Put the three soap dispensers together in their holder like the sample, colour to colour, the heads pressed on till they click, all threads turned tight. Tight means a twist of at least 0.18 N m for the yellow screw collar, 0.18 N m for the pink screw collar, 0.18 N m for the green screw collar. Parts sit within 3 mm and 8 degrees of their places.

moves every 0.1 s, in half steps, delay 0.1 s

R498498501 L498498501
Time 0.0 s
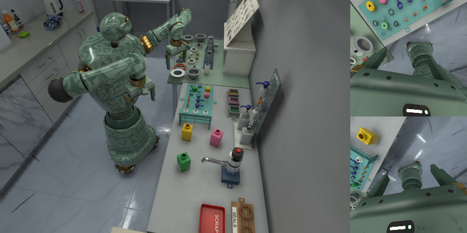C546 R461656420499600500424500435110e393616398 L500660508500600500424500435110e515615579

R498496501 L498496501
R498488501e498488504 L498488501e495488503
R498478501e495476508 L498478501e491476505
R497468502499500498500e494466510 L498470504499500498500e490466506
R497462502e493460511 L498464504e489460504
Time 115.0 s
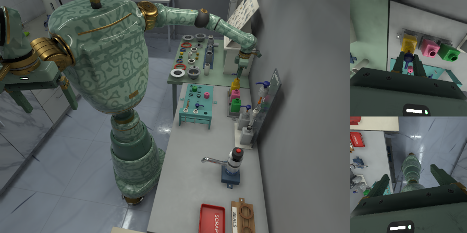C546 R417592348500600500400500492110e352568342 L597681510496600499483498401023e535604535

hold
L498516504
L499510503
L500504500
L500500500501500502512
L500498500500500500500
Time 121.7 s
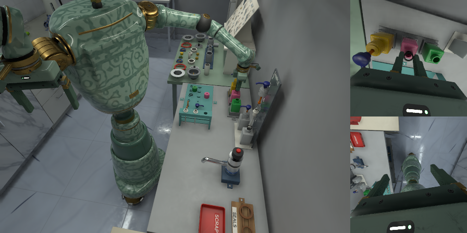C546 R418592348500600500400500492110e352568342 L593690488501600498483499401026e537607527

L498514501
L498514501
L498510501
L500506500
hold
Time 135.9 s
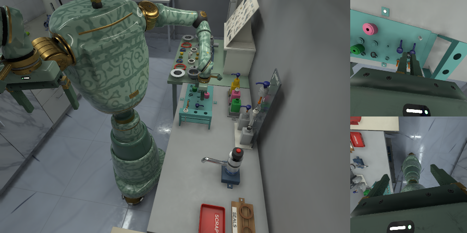C546 R418592348500600500400500492110e352568342 L540693473501600498483498401010e533606538

L601468528500500500500e503476505
L601472528
L602474530
L602476530
L602478530
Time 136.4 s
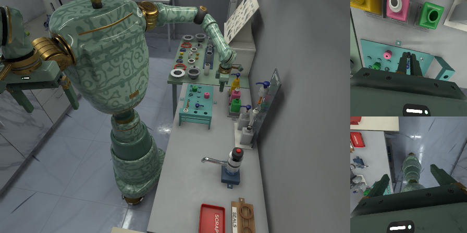C546 R418592348500600500400500492110e352568342 L569685481501600498483498401010e533601540

L596482529500500500500
L587488525
L564498518
L538504510
L516504504
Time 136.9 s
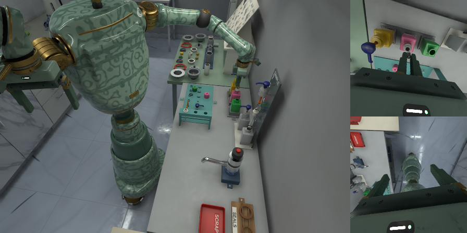C546 R418592348500600500400500492110e352568342 L592682488500600498483498401010e537602532

L504502502
hold
hold
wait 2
L498502501
L498510501
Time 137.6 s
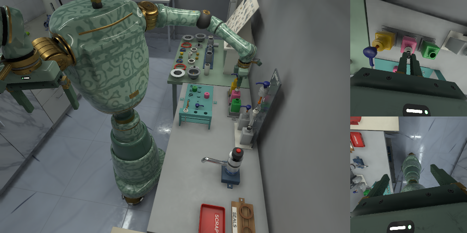C546 R418592348500600500400500492110e352568342 L593683488501600498483498401010e537603530

L498522501
L500530500
L500522500
hold
hold
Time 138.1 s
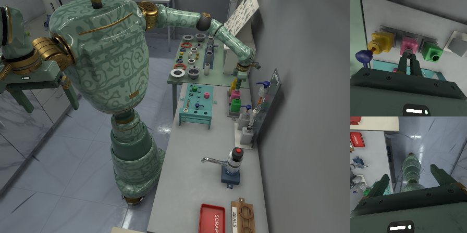C546 R418592348500600500400500492110e352568342 L593688488501600498483498401010e537606528

hold
hold
L500498500500500500511
hold
hold
hold
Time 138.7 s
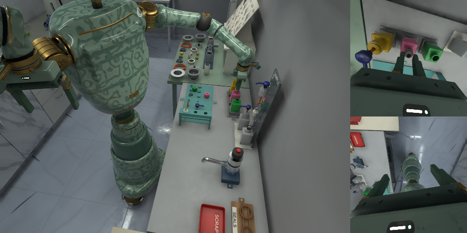C546 R418592348500600500400500492110e352568342 L593688488501600498483498401021e537606528

hold
hold
L496490500
L486482499
L460486499
L431496497
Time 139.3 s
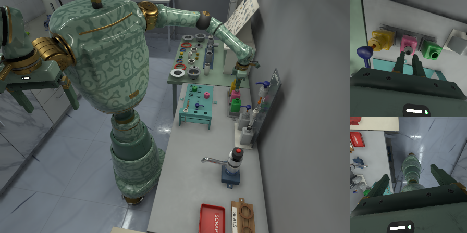C546 R418592348500600500400500492110e352568342 L590686488501600498483498401021e537604530

L412508497
L402516496500500500497
L401520494500500500497
L401522494
L401524494
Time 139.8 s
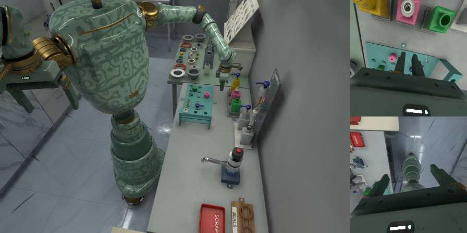C546 R418592348500600500400500492110e352568342 L568689486502600498483499401018e531601542

L403524493
L404526495e495500508
L404528495
L405528494
L405530494
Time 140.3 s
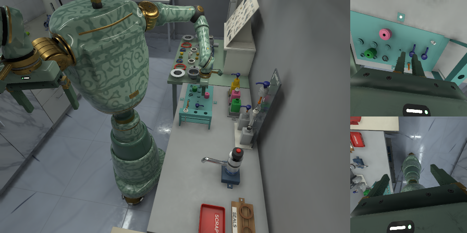C546 R418592348500600500400500492110e352568342 L538696484501600498483498401018e529602546

L413532494
L425532496500500500500
L448526499
L471518499
L487510498
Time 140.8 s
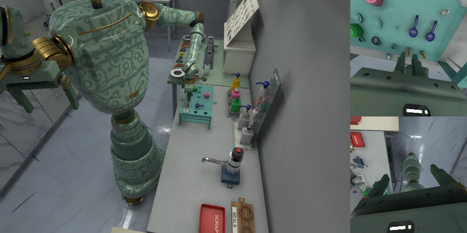C546 R418592348500600500400500492110e352568342 L518704483501600498484498401018e529608544

hold
hold
L499506503
L497514502
L497518502
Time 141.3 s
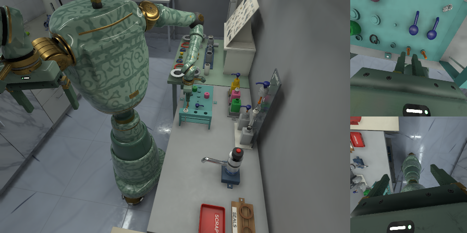C546 R418592348500600500400500492110e352568342 L517706483501600498484498401018e529610543

L498520501
L500526500
L501528502
L500516500
L500504500
